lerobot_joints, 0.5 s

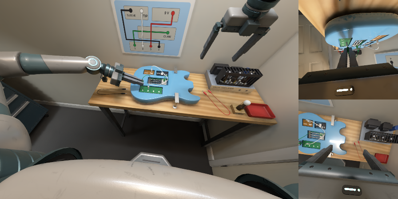R joints 122 47 -101 111 -76 89 -117, 576 -244 283, 21 0 -98, 0 -100 0, 128. L joints 94 59 -112 118 139 -22 116, 548 110 107, 15 -86 -48, 99 17 0, 8. Torso joints 671. Base. Camera 127 9 536, 57 7 -82, 12 -99 0
{"right_j1.pos": 122.1, "right_j2.pos": 47.0, "right_j3.pos": -100.8, "right_j4.pos": 111.5, "right_j5.pos": -76.1, "right_j6.pos": 88.7, "right_j7.pos": -117.0, "right_grip.pos": 100, "left_j1.pos": 93.6, "left_j2.pos": 59.2, "left_j3.pos": -112.2, "left_j4.pos": 117.9, "left_j5.pos": 138.8, "left_j6.pos": -21.8, "left_j7.pos": 115.6, "left_grip.pos": 6, "t1.pos": 671.1, "forward.pos": 0.0, "left.pos": 0.0, "turn_left.pos": 0.0}

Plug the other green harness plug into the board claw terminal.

{"right_j1.pos": 122.0, "right_j2.pos": 47.0, "right_j3.pos": -100.8, "right_j4.pos": 111.5, "right_j5.pos": -76.1, "right_j6.pos": 88.7, "right_j7.pos": -117.0, "right_grip.pos": 100, "left_j1.pos": 92.4, "left_j2.pos": 58.8, "left_j3.pos": -113.0, "left_j4.pos": 117.7, "left_j5.pos": 137.5, "left_j6.pos": -20.2, "left_j7.pos": 115.1, "left_grip.pos": 0, "t1.pos": 671.1, "forward.pos": 0.1, "left.pos": 0.0, "turn_left.pos": 0.0}
